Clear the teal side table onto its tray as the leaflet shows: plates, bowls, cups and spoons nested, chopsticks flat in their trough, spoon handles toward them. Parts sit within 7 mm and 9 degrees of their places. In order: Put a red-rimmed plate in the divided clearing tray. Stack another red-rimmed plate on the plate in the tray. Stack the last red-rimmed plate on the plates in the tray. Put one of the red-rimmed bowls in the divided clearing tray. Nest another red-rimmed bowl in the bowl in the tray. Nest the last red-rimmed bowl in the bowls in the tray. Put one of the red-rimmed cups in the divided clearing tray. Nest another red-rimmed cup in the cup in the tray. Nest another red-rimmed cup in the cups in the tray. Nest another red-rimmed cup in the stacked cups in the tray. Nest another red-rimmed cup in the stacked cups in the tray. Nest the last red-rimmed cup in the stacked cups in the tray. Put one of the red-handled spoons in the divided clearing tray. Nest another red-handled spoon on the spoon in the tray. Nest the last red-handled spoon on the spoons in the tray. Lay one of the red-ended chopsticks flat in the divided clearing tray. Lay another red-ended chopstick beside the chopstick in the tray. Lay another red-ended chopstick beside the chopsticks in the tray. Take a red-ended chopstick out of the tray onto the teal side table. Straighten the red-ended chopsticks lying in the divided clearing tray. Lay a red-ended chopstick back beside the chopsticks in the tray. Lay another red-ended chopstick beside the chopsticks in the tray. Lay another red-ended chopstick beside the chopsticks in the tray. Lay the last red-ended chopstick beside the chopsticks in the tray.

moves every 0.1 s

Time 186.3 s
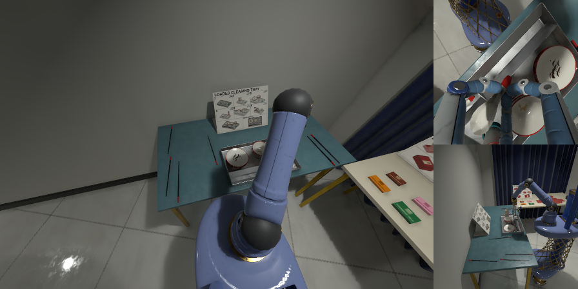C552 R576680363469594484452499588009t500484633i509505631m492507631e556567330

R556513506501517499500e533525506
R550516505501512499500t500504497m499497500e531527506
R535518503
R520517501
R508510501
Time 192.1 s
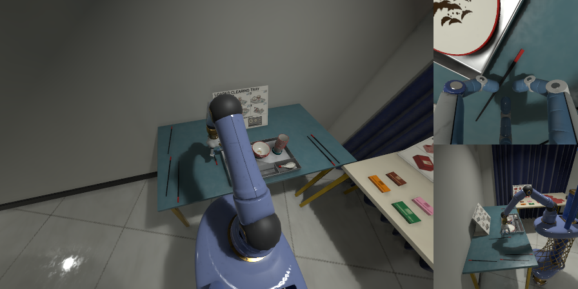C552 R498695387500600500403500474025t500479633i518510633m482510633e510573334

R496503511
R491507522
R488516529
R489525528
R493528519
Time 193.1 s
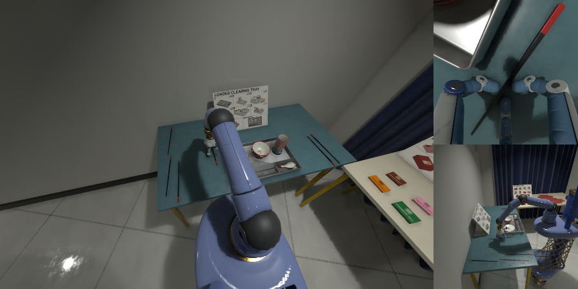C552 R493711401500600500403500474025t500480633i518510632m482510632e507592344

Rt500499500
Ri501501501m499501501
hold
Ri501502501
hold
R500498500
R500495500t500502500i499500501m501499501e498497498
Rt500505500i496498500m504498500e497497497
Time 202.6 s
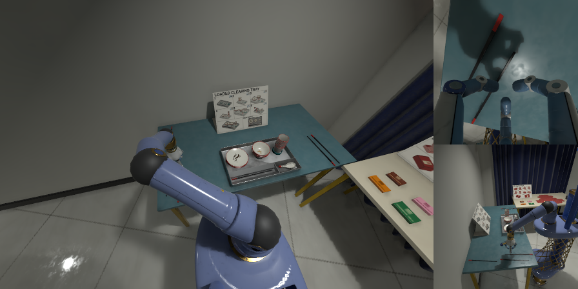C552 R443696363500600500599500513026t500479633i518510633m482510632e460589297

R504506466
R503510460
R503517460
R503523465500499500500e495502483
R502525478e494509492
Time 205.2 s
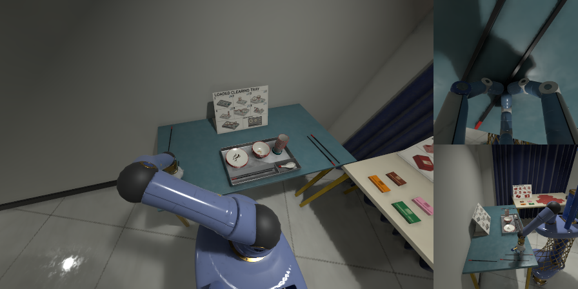C552 R445711341500600500599500514006t500487633i510506633m493505633e457588287

R500496500m500498499
R500494500
R500494500
hold
hold
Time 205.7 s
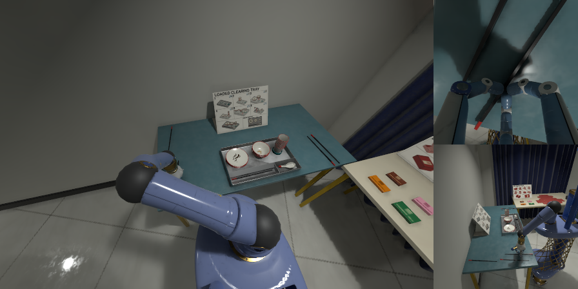C552 R445709341500600500599500514006t500487633i509506632m493505633e458587286

hold
R503490500
R508480502500501500500
R520471506499507500500
R533468510499514500500
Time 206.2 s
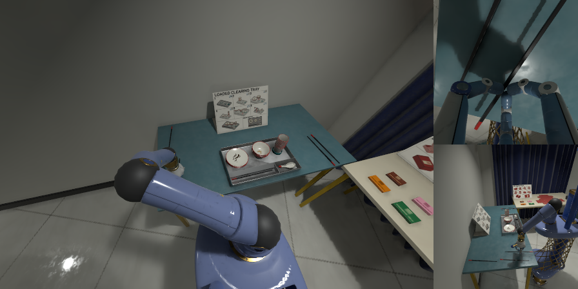C552 R449701342500600500599500510006t500487633i509506632m493505633e461581286

R545470512499520500500e515478504
R552475513499523499500
R555481513498524499500
R557485512498524499500
R559489510499524500500
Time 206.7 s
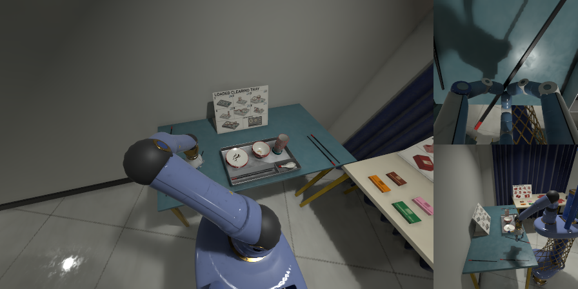C552 R476689349499600498596500470006t500487633i509506632m493505633e469570291

R559492508499524500500e513494521
R560495507499524499500e512498523
R560498505498524499500e513500526
R560499503499524500500e516500528
R560499502499524500500e518502529
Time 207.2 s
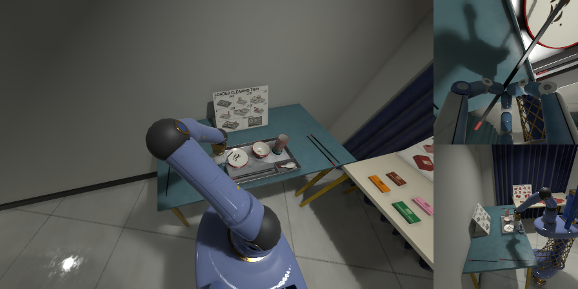C552 R507687353497600496574499432006t500487633i509506632m493505633e478568305

R560499500499524500500e520503530
R560500498499523500500e522504531
R560500496499523500500e525505532
R559501494499523500500e527507532
R556505493499520500500
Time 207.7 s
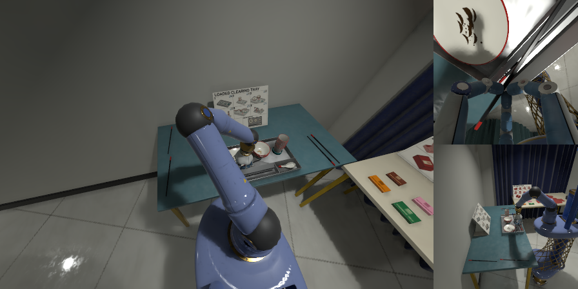C552 R539687352495600496538499408006t500487633i509506632m493505633e491570322

R550509494500515500500
R535514495500509499500
R520515497500503499500
R508510498
hold
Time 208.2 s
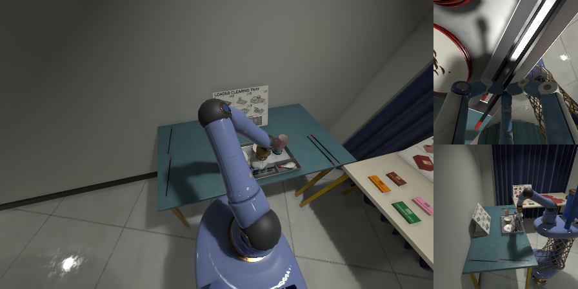C552 R555693350494600497524498403006t500487633i509506632m493505633e502576333

hold
hold
R500508500
R501517499
R501521500e502516511
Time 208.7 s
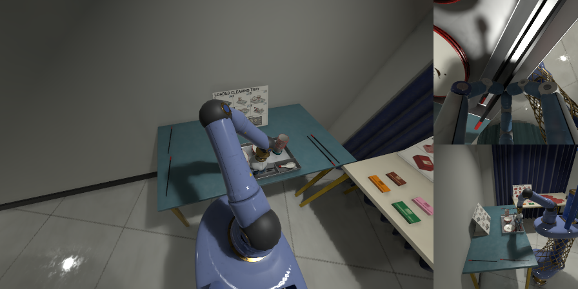C552 R555697349494600497524498403006t500487633i509506632m493505633e503578335

R501521500
R500518499
R500513499
R500507500
hold
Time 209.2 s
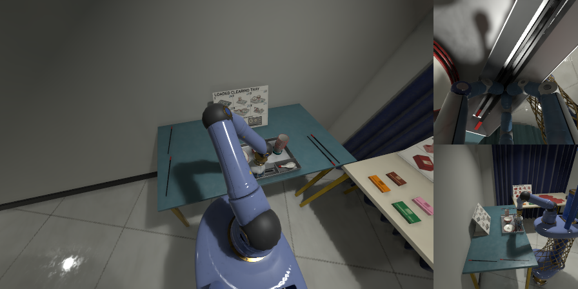C552 R555705349494600497524498403006t500488633i509506632m493505633e504584339

hold
R500500500
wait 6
R500500499
hold
hold
hold
hold
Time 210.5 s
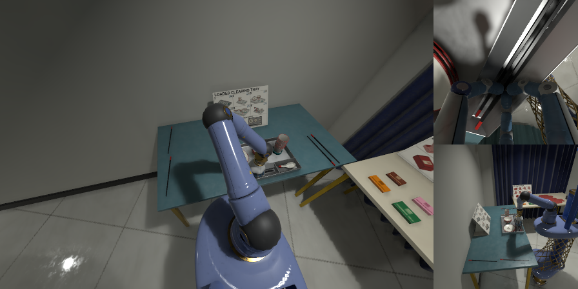C552 R555705349494600497524498403006t500487633i509506632m493505633e504584339

Rt500501500m500499500
Rt500500499m501500500
Rt500499500i501501500m499501500
Rt500498500i502501500m498501500
Rt500497500i503502500m497501500
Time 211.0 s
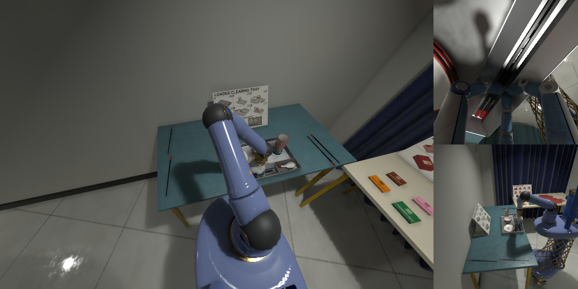C552 R555705349494600497524498403007t500487633i510506632m492506633e504584339

Rm498501500
hold
Rt500498501
Rt500497501
Ri502502501
hold
Rt500497502
hold
R500496500i501502502
R498487501
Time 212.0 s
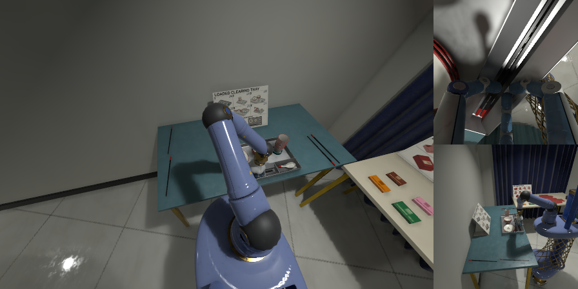C552 R555703349494600497524498403013t500483633i513508633m491507633e504583338

R488479502500498500500t500494501i505503501m493504500
R472475505500495500500t500496499i505502499m491504500
R458475508500490499500e467480468
R447479509500484499500e464483463
R441484510500480500500e466487462
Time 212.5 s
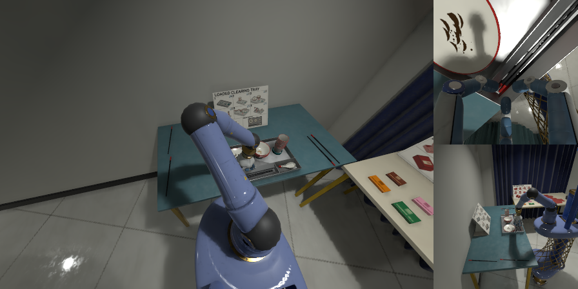C552 R536692352496600497541499409026t500479633i517510632m482511633e491573324

R439488511500479500500
R439491511500478500500
R439492511501478500500
R439494511501478500500
R438495511501478500500e479504476
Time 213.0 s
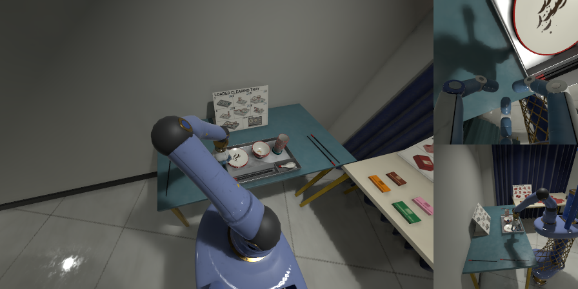C552 R503687358499600497574499433026t500479633i518510632m482511633e478570307

R438497511501479500500e480508480
R438498511501479500500e483509484
R439499511501478501500e486511488
R438500511501478501500
R438501511501479501500
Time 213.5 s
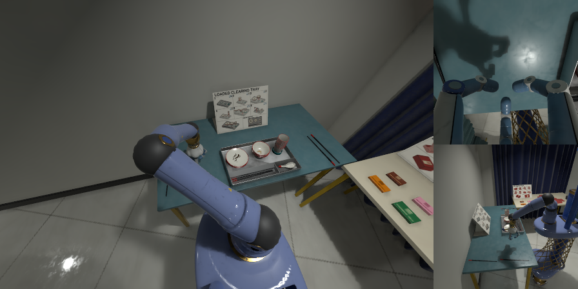C552 R471686363501600498594499467026t500479633i518510632m482511633e468576298

R439503511501479501500
R439506511501478501500
R439508510501478501500
R441511510501480501500e488530506
R444514510501484501500
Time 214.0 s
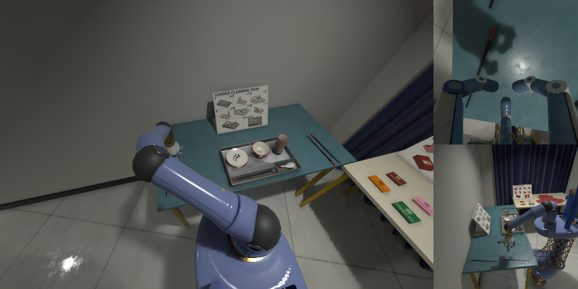C552 R439690368502600499600499504026t500479633i518510632m482511633e462588300

R454517509501490501500
R471518507501495502500
R486514504
R495507502
hold
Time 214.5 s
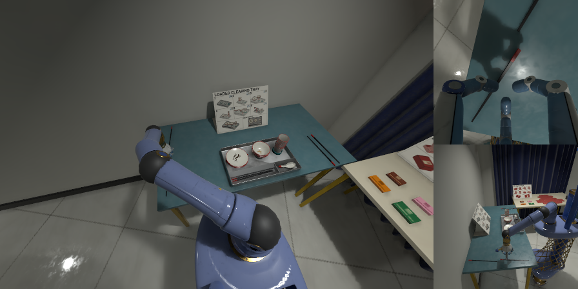C552 R427697370500600500599500511026t500479633i518510632m482511633e459600304

hold
hold
R501502488500501500500
R502506476
R503514469
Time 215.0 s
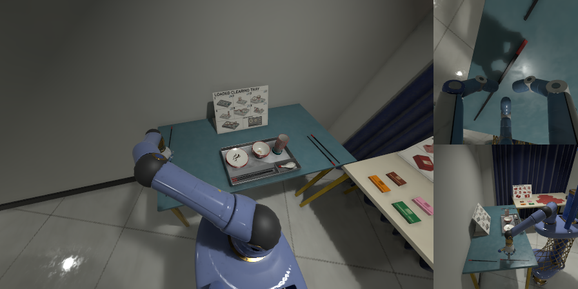C552 R428699364500600500599500510026t500479633i518510632m482511633e458598300

R503522470500501500500
R502526479
R500526489
R500521497e496515499
R500515499
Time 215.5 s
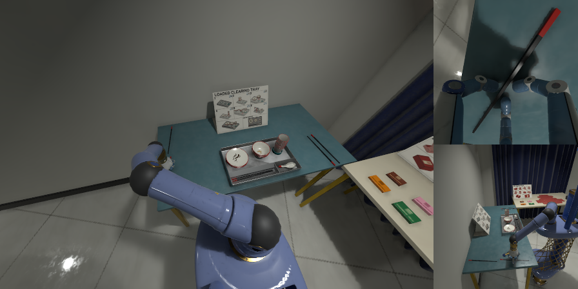C552 R428711356500600500600500509026t500479633i518510632m482511633e455601295

R500507500
R501502500
R501502500
hold
Rt500500501
Rm500500501
R501501500
R501498500
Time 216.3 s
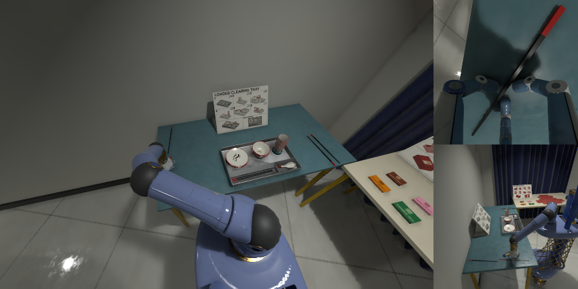C552 R428712356500600500600500509025t500479632i518510632m482510632e455602295

R500496500
R500496500
R500497500
hold
Rt500503500i498499501m503498500
Rt500505500i496498501m505497500
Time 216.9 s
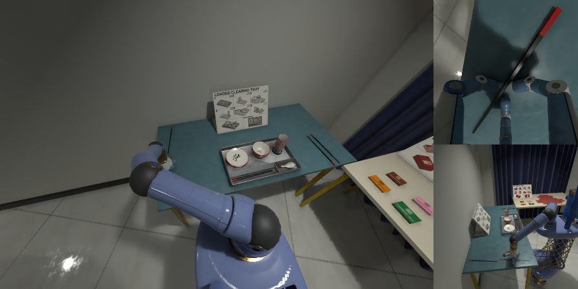C552 R428710356500600500600500509025t500479633i517510633m482510633e455601295

Rt500505500i496497500
Rt500505500i495497500m505497500
Rt500504500i495497500m505497500
Rt500504500i495497500m505497500
Rt500505499i495497499m505497499
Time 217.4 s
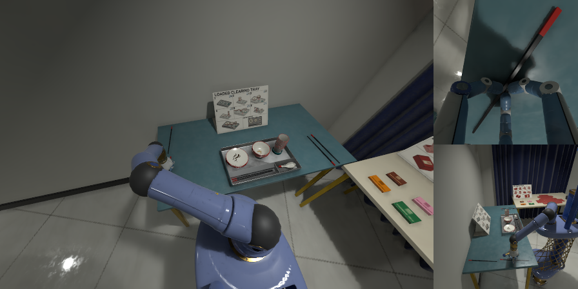C552 R428710356500600500600500509009t500487633i511506633m490506633e455601295

Rt500505499i495497499m505497499
Rt500500499i495497499m501499499
Ri495496499
Rt500502498i499498498m502498498
hold
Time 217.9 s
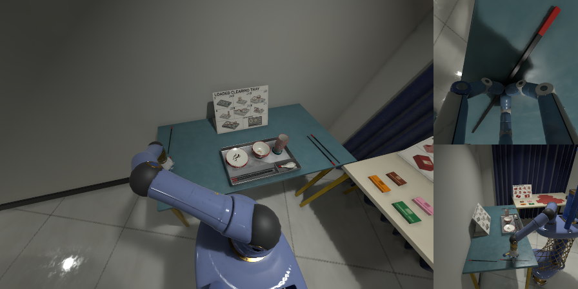C552 R428710356500600500600500509004t500487633i506505634m492505633e455601295

hold
R500498500t500503499
R500496500
R500494500
R500494500
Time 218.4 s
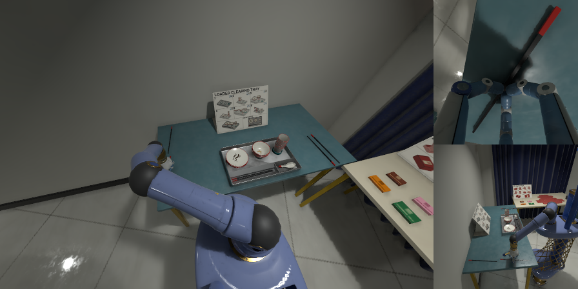C552 R428709356500600500600500509004t500488633i507505633m493505633e456600295

hold
hold
hold
R504490500
R510479500500499500500
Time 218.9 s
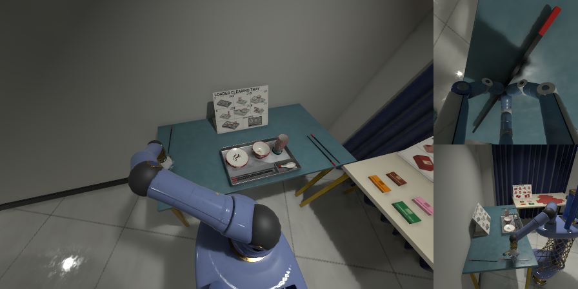C552 R429707356500600500600500509004t500488633i507505633m493505633e456598294

R524471499500493500500
R538469499500487499500
R549471499500481499500
R555476499499477499500e522461504
R558481499499474499500e524464507
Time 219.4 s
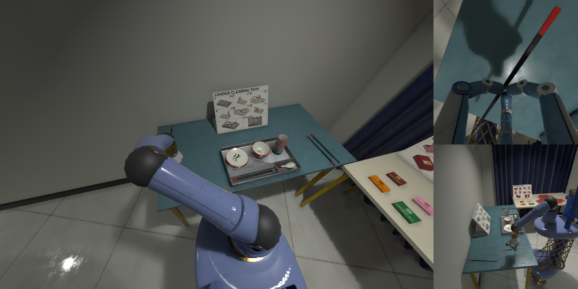C552 R448692355499600501594500535004t500488633i507505633m493505633e464579294

R560484499499474499500
R561487498499474499500
R561489498499474498500
R561491499499475498500
R561493499499475499500
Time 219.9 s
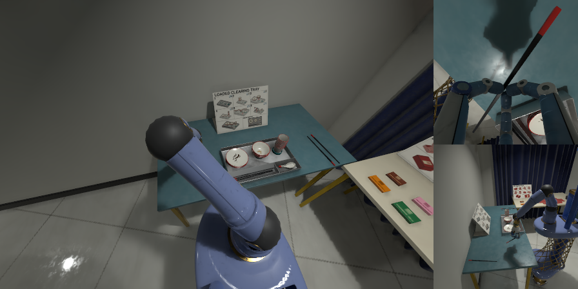C552 R480686355500600501568500574004t500488633i507505633m493505633e481562301

R562494498499474499500
R562495498500474499500e536484515
R561497498500475499500
R561498498499475499500
R561500499499475499500
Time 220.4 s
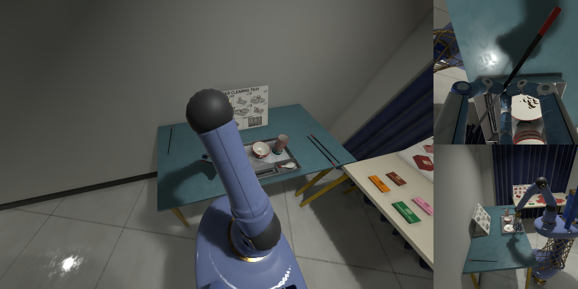C552 R512684354499600501527499596004t500488633i507505633m493505633e502554310

R561502498499475500500
R561505498499475500500
R560508498500475499500
R556513498500479499500e537508519
R549517498500485500500
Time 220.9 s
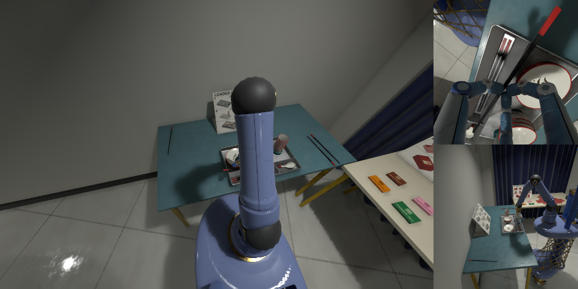C552 R544687354499600501483499599004t500488633i507505633m493505633e525554319

R535519499499492500500
R520517499500497499500
R508510500
hold
R500500500
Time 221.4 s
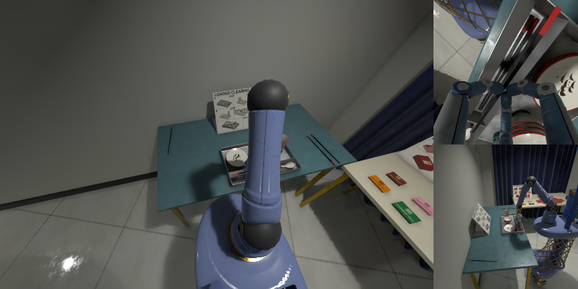C552 R554694354499600501476499597004t500488633i507505633m493505633e534558325

hold
R499501500
R500507500
R500514500
R500519500
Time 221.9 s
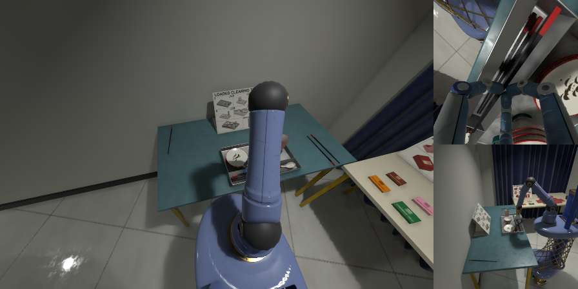C552 R554698354499600501476499597004t500488633i507505633m493505633e535560327

R500519500
R500515500
R500511500
R500506500
hold
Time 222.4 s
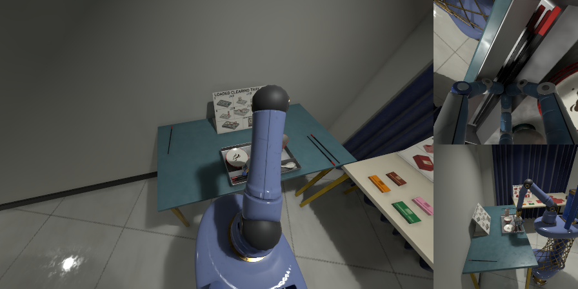C552 R554704354499600501476499597004t500487634i507505633m493505633e539565332

hold
hold
hold
R500500501
hold
hold
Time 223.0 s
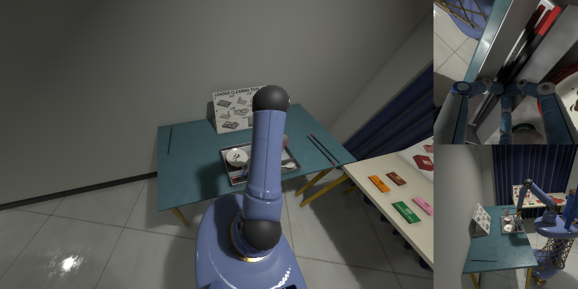C552 R554704354499600501476499597004t500487634i507505633m493505633e539565332

hold
Rm501499499
Rt500501499i502500500m498500500
Rt500499499i504502500m496502500
Ri505502500m495502500
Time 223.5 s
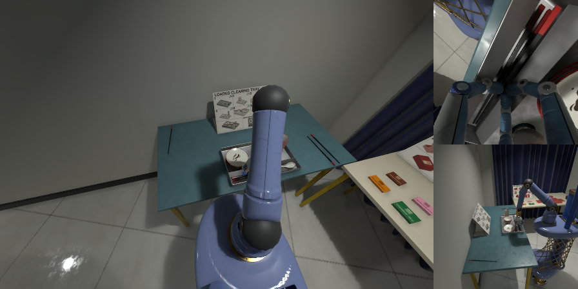C552 R554704354499600501476499597007t500487633i509505632m491505632e539565332

Rt500499499i505502501m495502501
Ri504502501m496502501
Ri503503501m497502501
Ri503503501
Rm498502500
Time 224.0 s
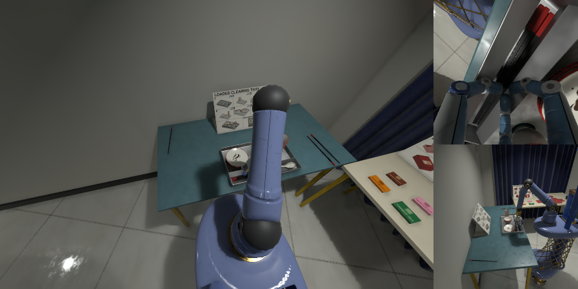C552 R554704354499600501476499597013t500486633i513507632m487506632e539565332

hold
Rm499502501
R500495501i501502501
R500486501
R504478500499507501500i499500500m501500500
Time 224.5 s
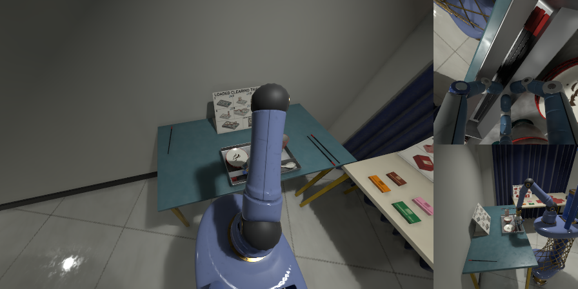C552 R554700354499600501477499597015t500486633i514508633m486508633e538563330

R513472501498518502500
R524475502497525502500
R534484503497528502500i499499500m501499500
R535492503498526502500
R528497502499520502500e509507507
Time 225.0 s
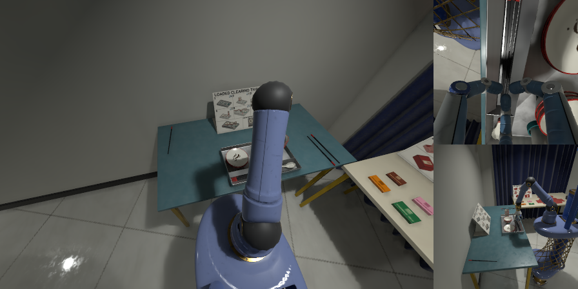C552 R567691355495600498517502598013t500486633i513507633m487507633e538560327

R517499501499513501500
R508500501
R502500500500501500500
hold
hold
R500500500t500497502i502501502m498501502
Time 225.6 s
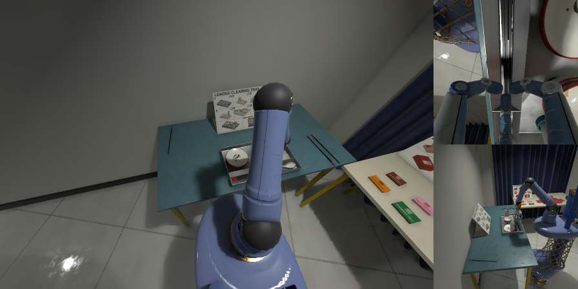C552 R571691356493600498528504596013t500486633i512507633m488507633e539562329

Rt500484511i515508511m485508511
Rt500461517i536521517m464521517
Rt500445512i546527512m454527512
Rt500453503i541524503m459524503
Rt500470497i527516497m473516497
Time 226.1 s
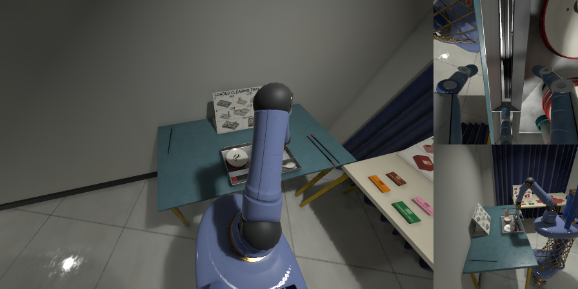C552 R571691356493600498528504596118t500431650i557533650m443533650e539562329

hold
Rm494503498
hold
R501505500
R502514500
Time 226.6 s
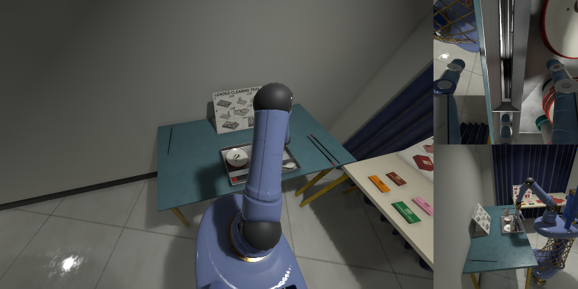C552 R572692356493600498528504596142t500418647i571541647m429541647e540562330

R503520500
R502523500
R501521499
R500517499
R499510500
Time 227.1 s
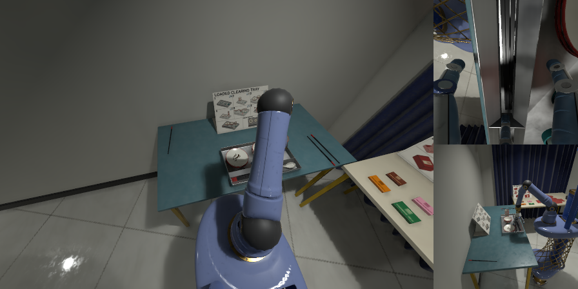C552 R572703356493600498528504596142t500418647i571541647m429541647e545569335

R498504500
R497501500
R497500499
hold
R500501500
